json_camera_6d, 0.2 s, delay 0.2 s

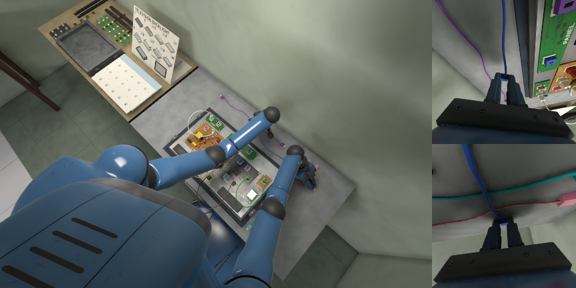R 479 208 1121, 51 75 42, 74 -63 23, 18. L 195 -104 1208, -23 11 97, -93 26 -25, 17. Base. Camera 1155, -6 -39 -92
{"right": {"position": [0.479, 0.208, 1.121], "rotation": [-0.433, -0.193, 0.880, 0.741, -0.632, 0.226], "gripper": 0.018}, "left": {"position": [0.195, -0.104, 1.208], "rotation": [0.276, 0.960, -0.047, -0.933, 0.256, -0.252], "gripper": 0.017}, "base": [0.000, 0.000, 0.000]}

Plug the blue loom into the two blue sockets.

{"right": {"position": [0.477, 0.203, 1.113], "rotation": [-0.434, -0.196, 0.879, 0.741, -0.633, 0.225], "gripper": 0.000}, "left": {"position": [0.193, -0.108, 1.209], "rotation": [0.278, 0.958, -0.074, -0.935, 0.253, -0.248], "gripper": 0.000}, "base": [0.000, 0.000, 0.000]}
